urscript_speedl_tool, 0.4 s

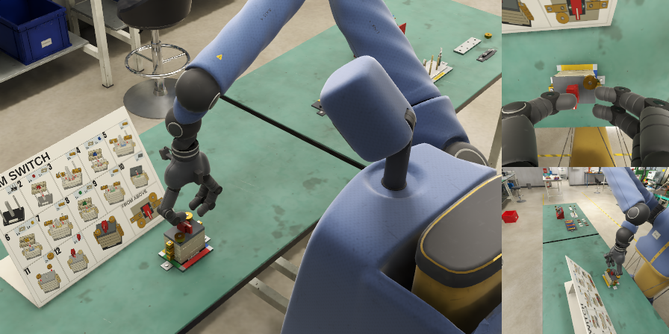R -144 1127 1256, 0 100 -1, 74 1 67, 23, tips 0 -24 158, 15 22 160, -15 22 160. Base. Camera 1236, 0 62 79, 100 0 0

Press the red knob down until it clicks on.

speedl(in_tool([-0.002, 0.002, 0.030, -0.01, 0.01, 0.00]), a=5)
rq_move(215)
set_thumb([0.000, 0.000, 0.000])
set_index([0.000, 0.000, 0.000])
set_middle([0.000, 0.000, 0.000])
set_base([0.000, 0.000, 0.000])
